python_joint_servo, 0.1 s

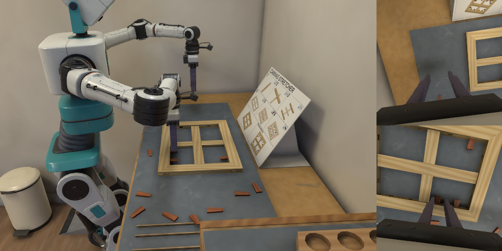R joints 81 55 -93 127 -100 85 84, 350 -204 50, -1 0 -100, -21 -98 0, 30. L joints 100 29 -98 78 99 -89 35, 540 160 153, 0 0 -100, -23 -97 0, 58. Torso joints 363. Base. Camera 162 -1144 613, 23 86 -45, 96 -27 -3
right.servo_j([1.418, 0.960, -1.619, 2.213, -1.738, 1.483, 1.469])
right.gripper.move(0.030)
left.servo_j([1.749, 0.503, -1.713, 1.369, 1.736, -1.547, 0.617])
left.gripper.move(0.058)
torso.move(0.363)
base.move(0.000, 0.000, 0.000)

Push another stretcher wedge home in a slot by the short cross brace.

right.servo_j([1.444, 1.039, -1.592, 2.219, -1.694, 1.503, 1.401])
